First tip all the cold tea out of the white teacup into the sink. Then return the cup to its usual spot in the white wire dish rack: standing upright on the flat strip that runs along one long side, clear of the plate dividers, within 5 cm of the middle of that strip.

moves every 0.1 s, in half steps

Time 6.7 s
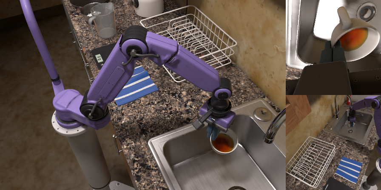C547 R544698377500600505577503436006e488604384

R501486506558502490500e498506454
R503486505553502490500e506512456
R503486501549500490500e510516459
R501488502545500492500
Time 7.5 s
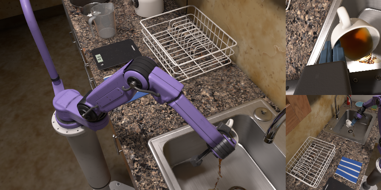C547 R544693378511568572579538452006e492612364

R499488498545500492500
R498490496547500491500
R499490494548500493500
R499490494548500493500
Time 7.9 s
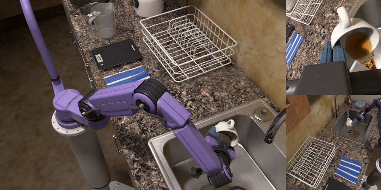C547 R544690378514538592582548468006e497623355

R499492494545500492500
R499494494539500493500
R500496496528500497500
R498498496517500498500
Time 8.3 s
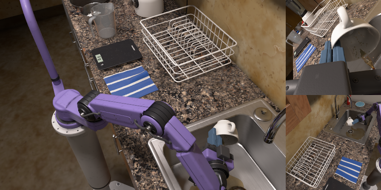C547 R544689376515509598584551483006e500634348

hold
hold
hold
R500500504492500502500
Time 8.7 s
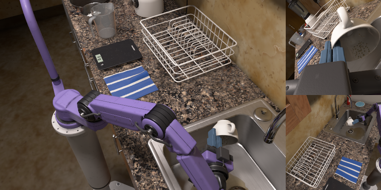C547 R544689376515506599584551484006e500635348

R500500509480500504500
R499502516460500505500
R500504521444500509500
R497506524431500511500
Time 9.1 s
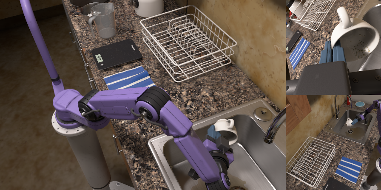C547 R544690379514535593582549470006e497623355

R494506528422500512500
R493498538422498512500e461414615
R489488549427498511500
R484476565435498510500
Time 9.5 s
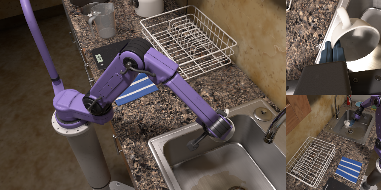C547 R542690386509577563579533448006e488604379

R481466580441498508500
R478460591446500508500
R475456594448500509500
R475454594450498508500
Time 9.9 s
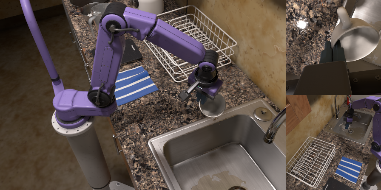C547 R537681407502598518578510438006e475595403

R477454594450498508500
R475458594452500507500
R474462597458500506500
R475472603471500504500
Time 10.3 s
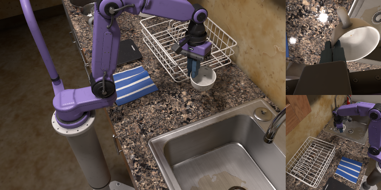C547 R531671428497598482578491438006e471595421

R474484609480500501500
R472494614489500501500
R473500620
R474502622500498500500
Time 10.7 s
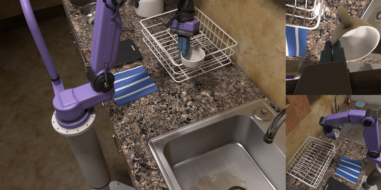C547 R525669453496596472578486440006e472597435

R473502620
R472502623
R474502622502498499500
R473504620
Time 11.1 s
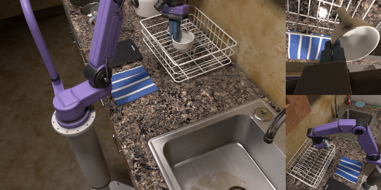C547 R519670480497596472579486441006e473601451

R475508615
R476522601
R478540582500498500500
R483560561
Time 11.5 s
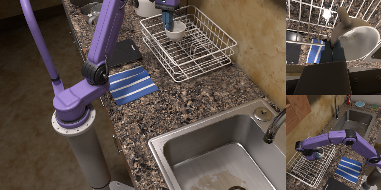C547 R513675503497596472580486441006e474608466

R487576543
R490580528
R492576520
R497562511
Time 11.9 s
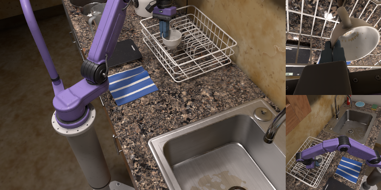C547 R511692510497596472580486442006e476615474

R497548506
R499532503
R500518500
hold
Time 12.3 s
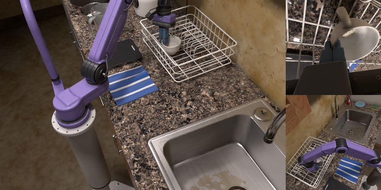C547 R510700511497596472580486442006e477617476

hold
R500500500
hold
hold
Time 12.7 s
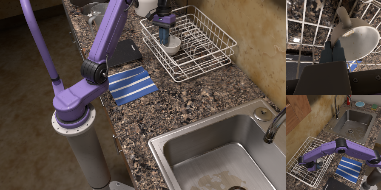C547 R510700511497596472580486442006e477618476

R500504500
R502508499
R502510499
R500510500
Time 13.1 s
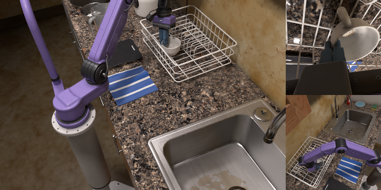C547 R510702511497596472580486442006e477618477

R500500500
hold
hold
hold
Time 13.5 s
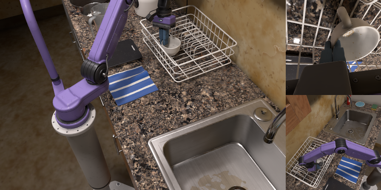C547 R510702511497596473580486442006e477618477

hold
hold
R500500500500500500522
hold
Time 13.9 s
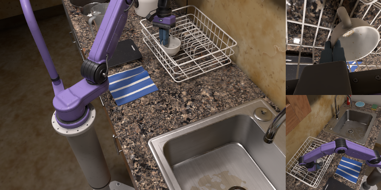C547 R510702511497596473580486442006e477618477

hold
hold
hold
hold
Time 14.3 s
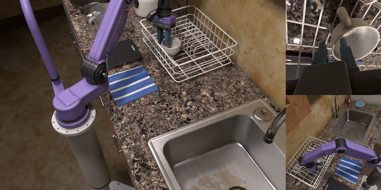C547 R510702511497596473580486442028e477618477

hold
R500490500
R500478500
R500456500
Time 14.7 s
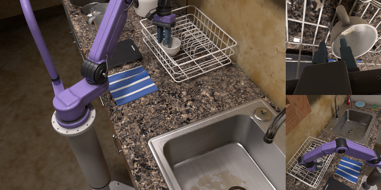C547 R510699511497596473580486442028e476617476

R499438498500500500509
R492426493
R483422484500500500533
R468428469
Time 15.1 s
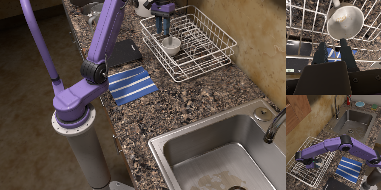C547 R509684509497596473580486441034e473611471

R453438455498500501540
R447452447498500501525
R450464447498500501521
R462476462
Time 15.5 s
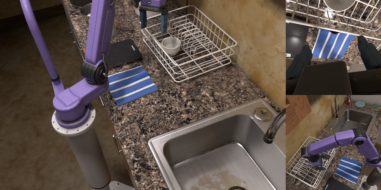C547 R498672498497596472580486442094e464601460

R474484476
R486492487
hold
hold
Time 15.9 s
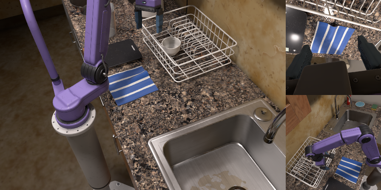C547 R494670495497596472580486442094e461598456

hold
hold
hold
hold
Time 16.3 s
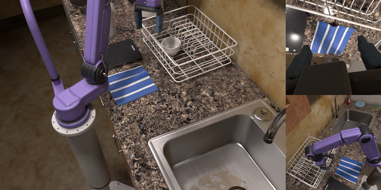C547 R494670495497596472580486442094e461599456

hold
hold
hold
hold
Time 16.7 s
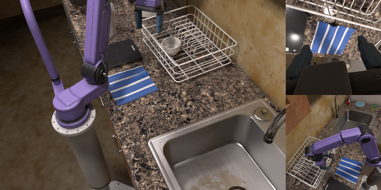C547 R494670495497596472580486442094e461599456

hold
hold
hold
hold
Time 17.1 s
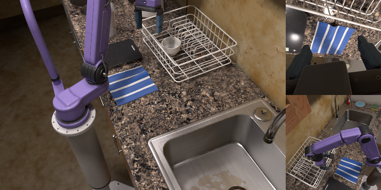C547 R494670495497596472580486442094e461599456

hold
hold
hold
hold
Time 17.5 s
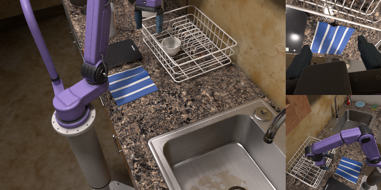C547 R494670495497596472580486442094e461599456

done
